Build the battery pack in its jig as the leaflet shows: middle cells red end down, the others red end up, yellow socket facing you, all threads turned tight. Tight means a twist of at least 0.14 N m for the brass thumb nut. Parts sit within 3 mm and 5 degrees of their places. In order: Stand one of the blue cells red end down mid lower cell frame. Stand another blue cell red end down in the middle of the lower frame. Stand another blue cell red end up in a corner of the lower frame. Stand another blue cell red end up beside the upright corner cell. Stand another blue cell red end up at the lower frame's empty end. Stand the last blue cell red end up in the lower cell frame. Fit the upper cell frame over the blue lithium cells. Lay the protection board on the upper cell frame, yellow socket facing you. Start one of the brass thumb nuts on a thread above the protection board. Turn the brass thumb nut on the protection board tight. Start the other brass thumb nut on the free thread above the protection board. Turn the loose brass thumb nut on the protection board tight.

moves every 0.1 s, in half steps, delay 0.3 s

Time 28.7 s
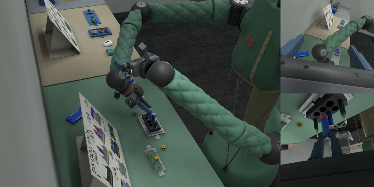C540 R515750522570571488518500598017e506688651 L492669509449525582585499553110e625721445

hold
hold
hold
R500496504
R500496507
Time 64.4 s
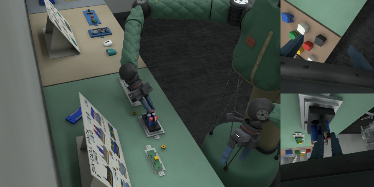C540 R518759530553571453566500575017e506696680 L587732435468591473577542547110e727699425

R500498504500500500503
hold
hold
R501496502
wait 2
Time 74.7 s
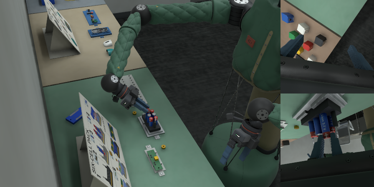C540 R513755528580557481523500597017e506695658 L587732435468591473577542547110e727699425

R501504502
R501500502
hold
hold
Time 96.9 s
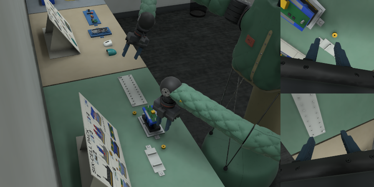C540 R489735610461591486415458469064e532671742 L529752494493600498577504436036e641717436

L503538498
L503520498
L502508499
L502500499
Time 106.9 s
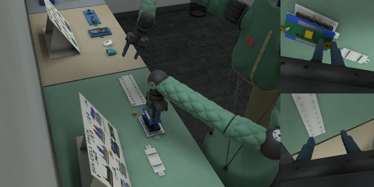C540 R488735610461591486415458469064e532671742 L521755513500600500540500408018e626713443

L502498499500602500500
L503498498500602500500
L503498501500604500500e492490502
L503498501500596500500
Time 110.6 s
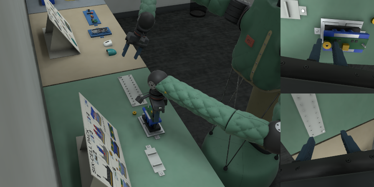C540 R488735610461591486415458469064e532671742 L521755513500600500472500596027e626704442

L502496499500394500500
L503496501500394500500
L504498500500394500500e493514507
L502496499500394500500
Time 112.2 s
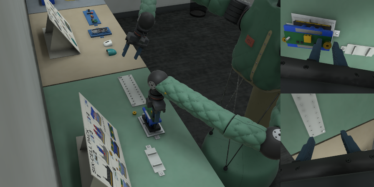C540 R488735610461591486415458469064e532671742 L521755513500600499526499404027e625712443

L502498499500394500500e494514506
L503498498500394500500
L503496498500396500500
L503498501500428500500
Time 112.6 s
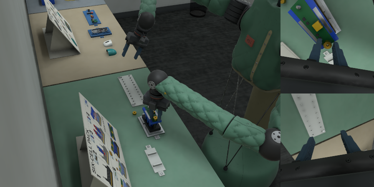C540 R488735610461591486415458469064e532670742 L521755514500600500592500461027e625716444

L503498501500470500500
hold
hold
L502498499498500501473
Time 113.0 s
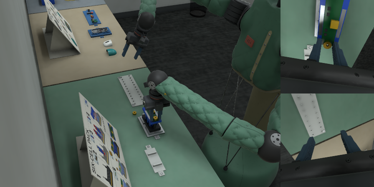C540 R488735610461591486415458469064e532671742 L521755513500600500595500531027e625719445

hold
hold
hold
L504496500501502502500
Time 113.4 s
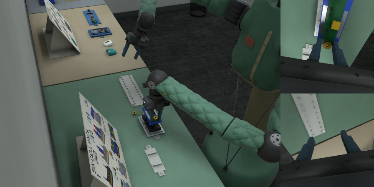C540 R488735610461591486415458469064e532671742 L521755513500600499594500534026e625719445

L504496500500532500500
L503498498500574500500e494488501
L502498499502598499500
L503498501500604500500
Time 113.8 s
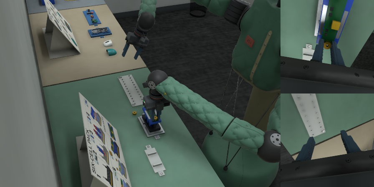C540 R488735610461591486415458469064e532671742 L521755513500600499594500534018e625719445

L503498501500604500500e492488502
L503498498500602500500
L503498498500602500500
L503498498500602500500e494488501
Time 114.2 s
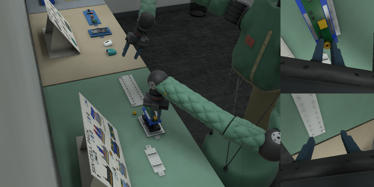C540 R488735610461591486415458469064e532671742 L521755513500600500595500468018e626716444

L502498499500602500500
L503498501499602498500
L503498501500604500500
L503498501500602500500e494490501
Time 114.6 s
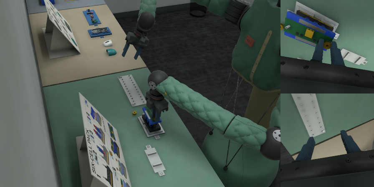C540 R488735610461591486415458469064e532671742 L521755513500600500545500411018e626713443

L502498499500580500500
L502498499500556500500
L502498499500538500500
L502498499500534500500
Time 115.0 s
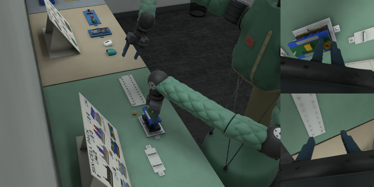C540 R488735610461591486415458469064e532671742 L521755513500600500469500405018e626710443

L503498501500534500500
L503498501500534500500
L503498501500554500500
L503498501500582500500e491494505
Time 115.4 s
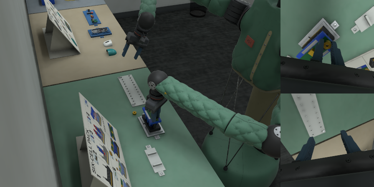C540 R488735610461591486415458469064e532671742 L521755513500600500438500422018e626709442

L503498501500596500500
L503498501500600500500
L503498498500602500500e494490501
L503498498500602500500
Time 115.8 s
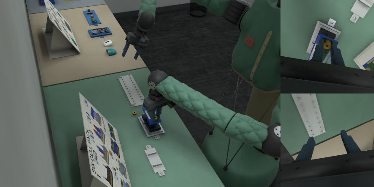C540 R488735610461591486415458469064e532671742 L521755513500600500410500456018e626708442

L502498499500604500500
L503498501500602500500
L503498501500582500500e491496505
L504498500500554500500
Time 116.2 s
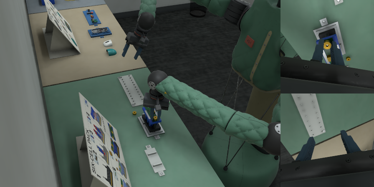C540 R488735610461591486415458469064e532671742 L521755513500600500405500531018e626705442

L504498500500540500500
L503498498500534500500
L503498498500532500500
L503498498500534500500
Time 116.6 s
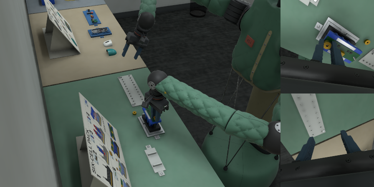C540 R488735610461591486415458469064e532671742 L521755513500600500440500580018e626704442

L503498501500554500500
L503498501500582500500e490496506
L504498500500596500500
L504498500500602500500
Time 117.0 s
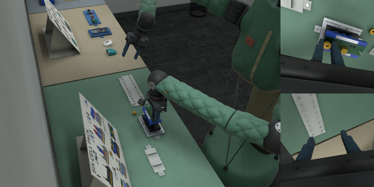C540 R488735610461591486415458469064e532671742 L521755513500600500463500593018e626704442

L503498498500570500500
L503498498500528500500
L503498498500506500500
hold
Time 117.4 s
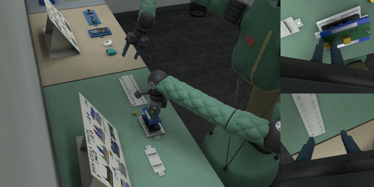C540 R488735610461591486415458469064e532671742 L521755513500600500522500598018e626703442

L502498499500500500510
L502498499500500500509
hold
L503496501500498500500
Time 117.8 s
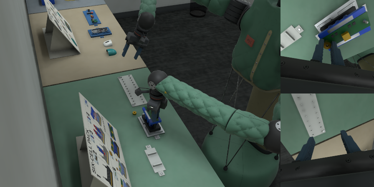C540 R488735610461591486415458469064e532671742 L521755513500600500544500590018e626703442

hold
L503496501500468500500e491502505
L503496498500424500500
L503496498500402500500e495506503
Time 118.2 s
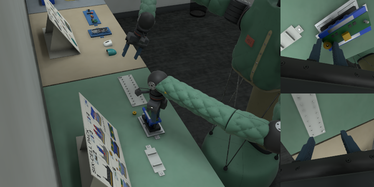C540 R488735610461591486415458469064e532671742 L521755513500600500544500590027e626703442

L502498499500396500500
L502496499498394501500
L503496501498394501500
L503498501501394502500e493514507
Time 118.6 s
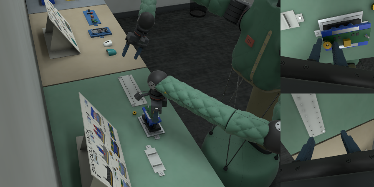C540 R488735610461591486415458469064e532671742 L521755513500600500497500600027e626703442

L503498501501394502500
L503498498500394500500
L503498498500394500500e491514508
L502496499500394500500
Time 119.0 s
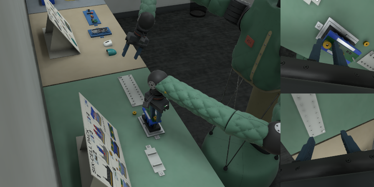C540 R488735610461591486415458469064e532671742 L521755514500600500426500567027e626705442

L503496501500394500500e493508504
L503500501500394500500
L502496499500392500500
L502496499500394500500
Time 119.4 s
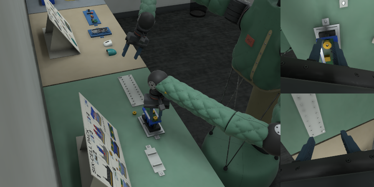C540 R488735610461591486415458469064e532670742 L521755513500600500400500504027e626707442

L504498500500396500500e494512506
L503498501501396502500
L502496499501394502500
L502498499500394500500
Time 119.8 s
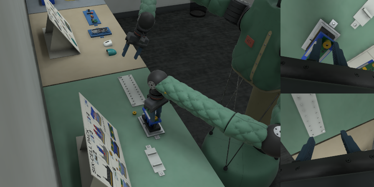C540 R488735610461591486415458469064e532671742 L521755513500600500436500423027e625709443

L502498499500396500500e491512508
L503498501500394500500
L504496500500396500500
L504498500500396500500
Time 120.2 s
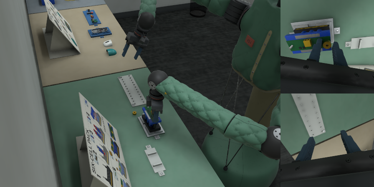C540 R488735610461591486415458469064e532671742 L521755513500600500511500401027e626712443

L502498499500394500500e494514506
L502498499500394500500
L502496499498394501500
L502498499498396501500
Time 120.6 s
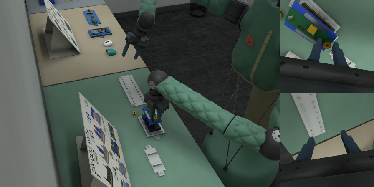C540 R488735610461591486415458469064e532671742 L521755513500600500579500439027e626715444

L503496498501416502500e494516509
L504498500501456502500
hold
hold
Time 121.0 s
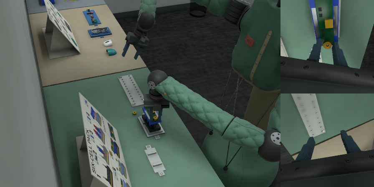C540 R488735610461591486415458469064e532671742 L521755513500600499599500514027e625718444

hold
L502496499500500500473
hold
hold
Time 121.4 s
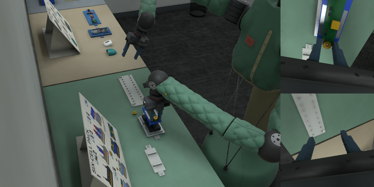C540 R488735610461591486415458469064e532671742 L521755513500600500594500533027e626719444

hold
hold
hold
L503498501500520500500
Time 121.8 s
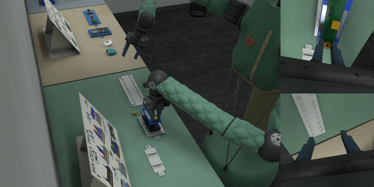C540 R488735610461591486415458469064e532671742 L521755513500600500594500534018e626718444

L503498501500562500500
L502498499500592500500e492490502
L502498499500602500500
L502498499500600500500e490488503
L502498499500602500500
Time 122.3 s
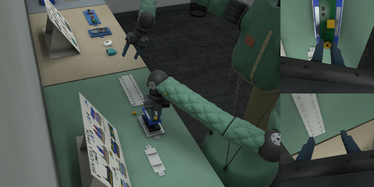C540 R488735610461591486415458469064e532671742 L521755513500600500600500503018e626718444

L502498499500602500500
L503498501500604500500e492488502
L503498501500604500500
L503498501500602500500
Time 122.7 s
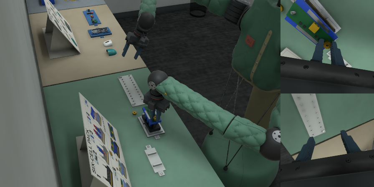C540 R488735610461591486415458469064e532671742 L521755513500600500573500432018e626714443

L503498501499602498500e492490502
L503498501500602500500
L503498501500604500500
L503498501500602500500e490494506
